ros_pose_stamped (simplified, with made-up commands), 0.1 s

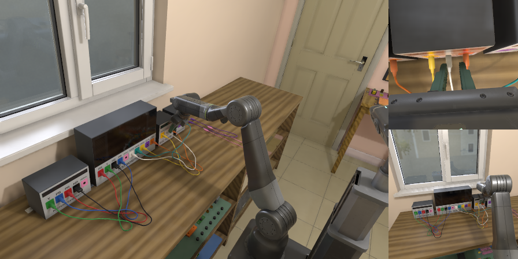R 718 -201 91, 42 0 -91, -1 -100 0, 21. Base. Camera 7 811 851, 42 -74 -52, -83 -55 11
pose: {position: {x: 0.7183, y: -0.2010, z: 0.0907}, orientation: {x: 0.976, y: -0.003, z: 0.217, w: 0.002}}
gripper: {position: 0.0214}
base: {forward: 0.0000, left: 0.0000, turn_left: 0.000}

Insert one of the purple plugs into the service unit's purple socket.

pose: {position: {x: 0.7063, y: -0.2398, z: 0.1004}, orientation: {x: 0.976, y: -0.003, z: 0.216, w: 0.001}}
gripper: {position: 0.0244}
base: {forward: 0.0001, left: 0.0000, turn_left: 0.000}
